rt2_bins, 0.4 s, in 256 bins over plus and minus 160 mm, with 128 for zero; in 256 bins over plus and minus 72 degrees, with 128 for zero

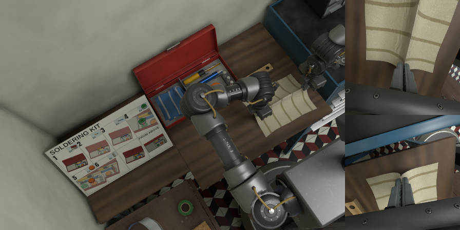R 397 -198 52, -3 7 -100, -100 2 3, 2. L 403 26 54, -3 -7 -100, -100 2 3, 2. Base. Camera 76 415 1428, 35 -6 -94, -49 -86 -13

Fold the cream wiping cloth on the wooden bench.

0 118 132 187 127 136 129 255 118 134 188 129 136 129 255 128 128 128
